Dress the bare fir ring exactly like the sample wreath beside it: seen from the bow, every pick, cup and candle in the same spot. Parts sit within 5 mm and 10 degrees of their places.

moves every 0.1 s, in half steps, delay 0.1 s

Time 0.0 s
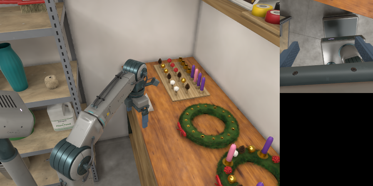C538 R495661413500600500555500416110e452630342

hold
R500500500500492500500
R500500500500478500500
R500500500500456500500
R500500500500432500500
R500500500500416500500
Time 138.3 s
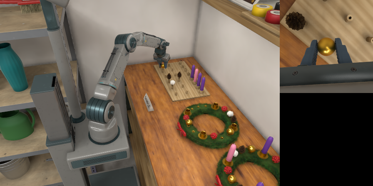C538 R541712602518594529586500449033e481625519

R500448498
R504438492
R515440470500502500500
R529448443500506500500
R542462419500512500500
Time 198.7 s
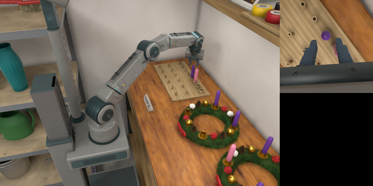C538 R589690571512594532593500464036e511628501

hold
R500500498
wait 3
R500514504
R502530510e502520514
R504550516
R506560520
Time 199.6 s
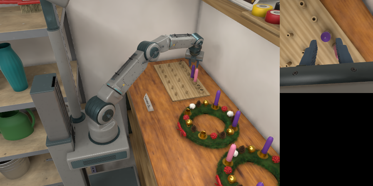C538 R589695572512594532593500464036e511629502

R506552516
R506538512
R502518506
hold
hold
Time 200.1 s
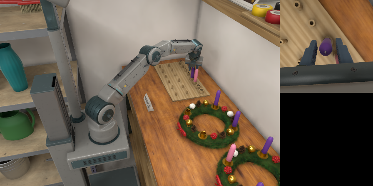C538 R591705575512594532593500464036e513637505

R500500500500500500483
hold
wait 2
R500498498
R500486498
R500470500
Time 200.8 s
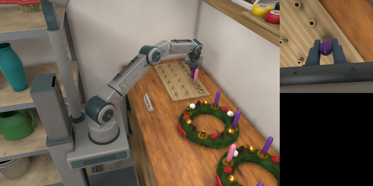C538 R590705575512594532593500464022e513637505

R500448500
R500432498
R500412492
R496400482
R489400470
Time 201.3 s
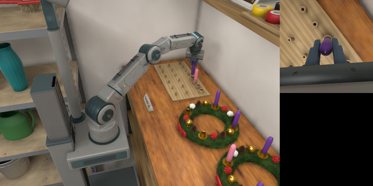C538 R590690575512594532593500464022e513633503

R485406456500498500500
R479424440
R474442425500498500500
R470462411e447412451
R468480401500498500500
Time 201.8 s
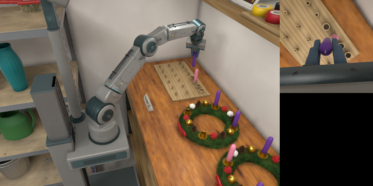C538 R586669562512594532594500465022e506616494

R466498397
R466508395498498502500
R468512393498498502500
R470514393
R472514393500498500500
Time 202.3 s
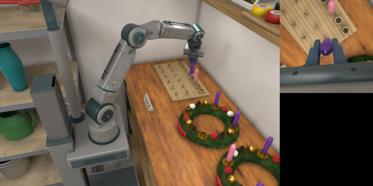C538 R578668535511594532594500467022e493597478

R474514393500496500500
R478514390
R482512390
R484512390
R486514390498498502500
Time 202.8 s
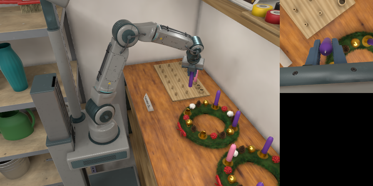C538 R572672507511594533595500469022e485589464

R490514390e487490470
R493514388500498500500e491492474
R496514390500498500500
R498514390500498500500
R501514388
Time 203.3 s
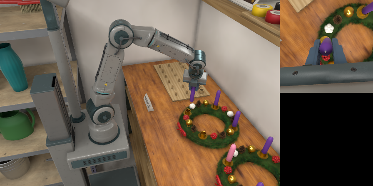C538 R569675478510594533595500470022e482586455

R501512388500498500500
R502514390
R504518392498498500500
R504524398
R502528408
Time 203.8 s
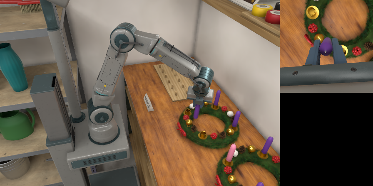C538 R570679449510594533596500472022e487587448

R501528436
R501526466500500500500
R500516490
R500506498
hold
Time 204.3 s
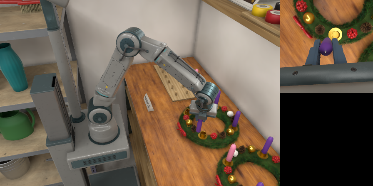C538 R571686435509594533596500472022e493590444

hold
hold
hold
R510502502
R522504506
R534510507e532518509
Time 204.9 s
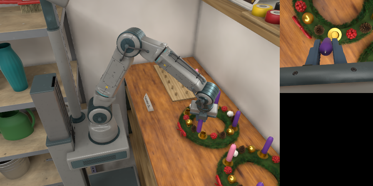C538 R572686435510594533596500472022e493590444

R538516507
R526520505
R512522502
R500524500
R500526500
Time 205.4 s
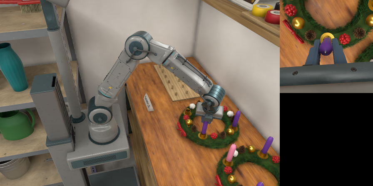C538 R578691436510594533596500472022e500594446

R500528500
R500524500
R498514500
R500506500
hold
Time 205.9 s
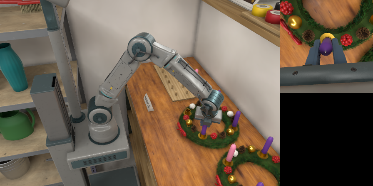C538 R578696436510594533596500472022e503596446

hold
R500500500500500500510
hold
hold
hold
R500494498
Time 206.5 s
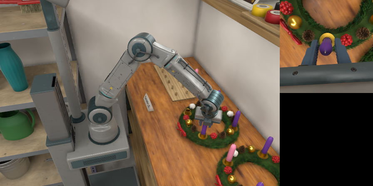C538 R578696436510594533596500472032e503596446

R498480492
R500466498
R504458516
R515464546
R528476577498504500500
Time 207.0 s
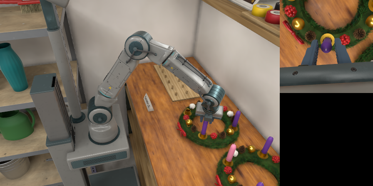C538 R579689438510594533596500472032e500594446

R534488601498506502505
R537494611498508500500e507508548
R534500609498510500500e509512552
R532504609498512500500
R532504609498512500500
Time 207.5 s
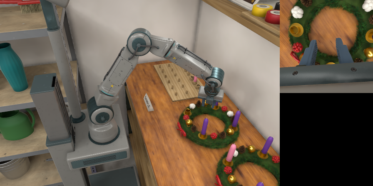C538 R587687464511595530594500466037e501595456

R529504611498510502500
R525502613498510502500
R521504614498510500500
R517504614498510500500
R513504614498510500500e503526562
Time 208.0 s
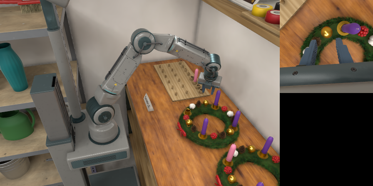C538 R593688494513595527590500457037e504600469

R509504614498512500500
R503504616498512500500
R501504614498510500500
R497504614498510502500
R495504614498510502500
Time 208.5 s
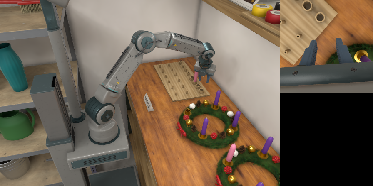C538 R594689524515596524585500448037e505608485

R493502614498510502500
R493502612500508500500e501550558
R492504608500506500500
R494504590500504500500
R495502562
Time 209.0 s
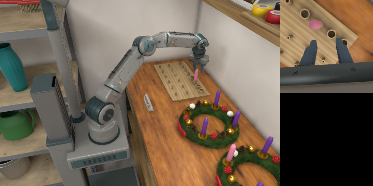C538 R592690553515597521581500442037e506621499

R499500532
R500498512
R500500502
hold
hold
R500514502
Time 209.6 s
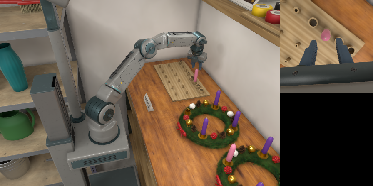C538 R592690559515597521581500441037e507626503

R502532504
R504552508
R508560512
R508554510
R506538508
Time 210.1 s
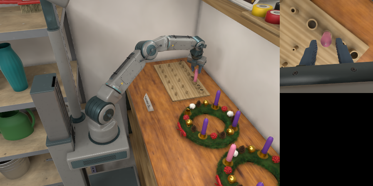C538 R592699561515597521581500441037e509630505

R502518504
hold
hold
R500500498500500500483
hold
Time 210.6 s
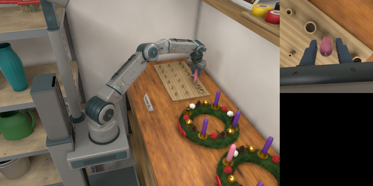C538 R593704562515597521581500441037e510633506

hold
hold
R500498500
R500486500
R500472500
R500452496
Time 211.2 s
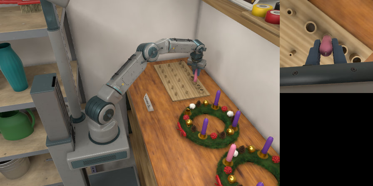C538 R593703562515597521581500441021e510633505

R498440490
R491436466500498500500
R485442440500494500500e469434473
R478452414500488500500
R474464403500484500500
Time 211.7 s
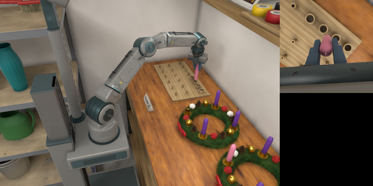C538 R591688553515596522583500444021e506623501

R474476397500484500500
R472482395500484500500
R472488393498482502500
R474490393498482502500
R474494395500482500500e477458447
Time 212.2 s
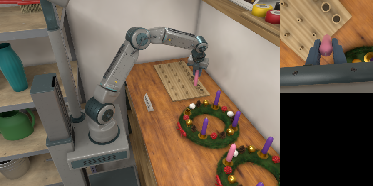C538 R584683526511597524590500457021e498604486

R472494395500484500500
R472494395500484500500
R474494393498482502500
R474496393498482502500
R474496395500484500500
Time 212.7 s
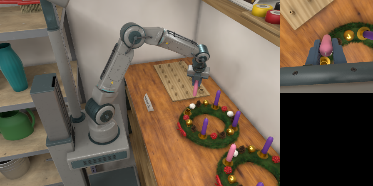C538 R578682498507597525596500472021e493594471

R474502399500486500500
R476510411500490500500
R483520438
R491522466
R498514488
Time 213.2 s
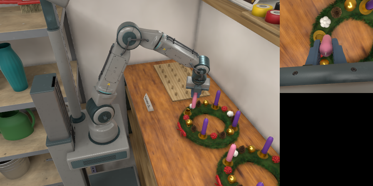C538 R572684477505596526598500481021e490590460

R500506498
R500500500
hold
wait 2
R490502504
R480506508
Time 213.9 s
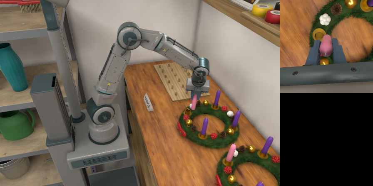C538 R572686476505597526598500481021e490590460

R470512513
R470516513
R480520508
R492522502e502504510
R498524500
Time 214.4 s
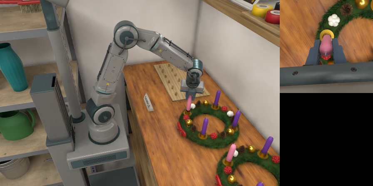C538 R566690478505596526598500481021e487589460

R500526500
R500526498
R500524498
R500514500
hold
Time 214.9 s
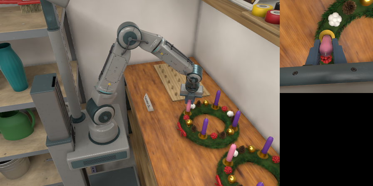C538 R566696478505596526598500481021e490590462

R500502500
hold
R500502500500500500510
hold
hold
hold
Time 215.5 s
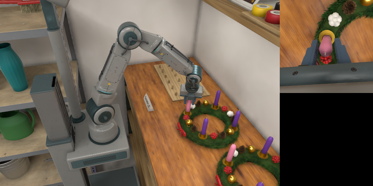C538 R566697478505596526598500481031e490591462

R500496500
R500484496
R498468490
R493446476500508500500
R491432464500520500500
R487432456500530500500
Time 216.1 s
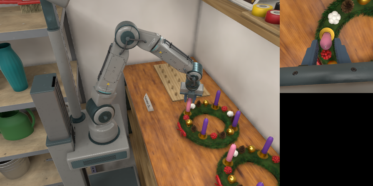C538 R565690476506596526598500479031e486589460

R485444452500536500540
R485456446500538502540
R483462442500540502540
R483466440498540500540
R481468440498540500500
